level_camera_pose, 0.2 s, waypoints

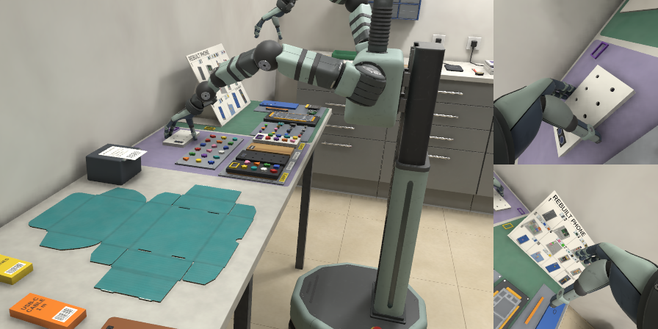R 95 228 2018, 0 100 0, -96 0 28, 81, tips 13 -10 103, 18 89 104, 3 90 105, -11 90 102. L -212 550 1679, 1 100 1, 96 -1 -27, 81, tips 12 10 103, 17 -89 104, 3 -90 105, -11 -90 102. Base. Camera 557, 1 36 93, 100 -4 0
R524557755500600500404500528081t500500500i500500500m500500500r500500500 L447638670501600501596499473081t500500500i500500500m500500500r500500500 B500500500

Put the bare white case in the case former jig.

R524557754500600500404500528081 L447638670501600501596499473076t500494501i500508501m500505500r500506500
